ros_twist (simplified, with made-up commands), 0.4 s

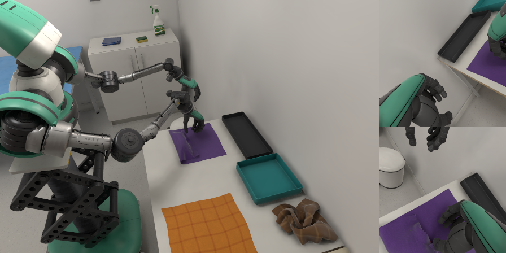R 583 52 48, -23 -11 -97, 87 41 -25, 30, tips 15 25 125, 21 70 125, 4 69 126, -12 70 122, -28 71 109. L 638 256 90, -1 0 -100, -94 34 1, 30, tips 15 -25 124, 21 -69 125, 4 -69 125, -12 -69 121, -28 -72 109. Base. Camera 403 -846 802, 15 77 -63, 97 -24 -5

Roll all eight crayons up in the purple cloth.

right_twist: {linear: {x: -0.029, y: 0.001, z: 0.025}, angular: {x: -0.12, y: 0.24, z: 0.00}}
right_gripper: {position: 0.014}
right_thumb: {thumb_x: 0.002, thumb_y: 0.037, thumb_z: -0.007}
right_index: {index_x: 0.000, index_y: -0.017, index_z: -0.002}
right_middle: {middle_x: 0.000, middle_y: -0.012, middle_z: -0.002}
right_ring: {ring_x: 0.000, ring_y: -0.009, ring_z: 0.000}
right_little: {little_x: 0.000, little_y: -0.009, little_z: 0.000}
left_twist: {linear: {x: 0.000, y: 0.000, z: 0.000}, angular: {x: 0.00, y: 0.00, z: 0.00}}
left_gripper: {position: 0.030}
left_thumb: {thumb_x: 0.000, thumb_y: 0.000, thumb_z: 0.000}
left_index: {index_x: 0.000, index_y: 0.000, index_z: 0.000}
left_middle: {middle_x: 0.000, middle_y: 0.000, middle_z: 0.000}
left_ring: {ring_x: 0.000, ring_y: 0.000, ring_z: 0.000}
left_little: {little_x: 0.000, little_y: 0.000, little_z: 0.000}
cmd_vel: {linear: {x: 0.000, y: 0.000}, angular: {z: 0.000}}
